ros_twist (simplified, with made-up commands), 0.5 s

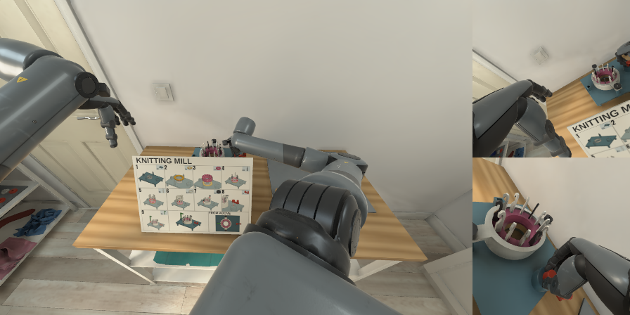R 421 -590 899, -9 -2 -100, 80 -60 -6, 13, tips 16 29 123, 24 56 124, 6 60 123, -14 43 56. L 601 -229 1167, 1 0 -100, -65 76 0, 96, tips 17 13 122, 29 -106 123, 6 -107 125, -18 -107 121. Base. Head -58 42. Camera 91 -67 1426, 39 -63 -67, -85 -53 0

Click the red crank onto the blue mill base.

right_twist: {linear: {x: 0.000, y: -0.001, z: -0.014}, angular: {x: 0.00, y: -0.01, z: 0.00}}
right_gripper: {position: 0.000}
right_thumb: {thumb_x: 0.000, thumb_y: 0.000, thumb_z: 0.000}
right_index: {index_x: 0.000, index_y: 0.000, index_z: 0.000}
right_middle: {middle_x: 0.000, middle_y: 0.002, middle_z: 0.001}
right_ring: {ring_x: 0.000, ring_y: 0.000, ring_z: 0.000}
left_twist: {linear: {x: 0.000, y: 0.000, z: 0.000}, angular: {x: 0.00, y: 0.00, z: 0.00}}
left_gripper: {position: 0.096}
left_thumb: {thumb_x: 0.000, thumb_y: 0.000, thumb_z: 0.000}
left_index: {index_x: 0.000, index_y: 0.000, index_z: 0.000}
left_middle: {middle_x: 0.000, middle_y: 0.000, middle_z: 0.000}
left_ring: {ring_x: 0.000, ring_y: 0.000, ring_z: 0.000}
cmd_vel: {linear: {x: 0.000, y: 0.000}, angular: {z: 0.000}}
head: {pan: 0.00, tilt: 0.00}
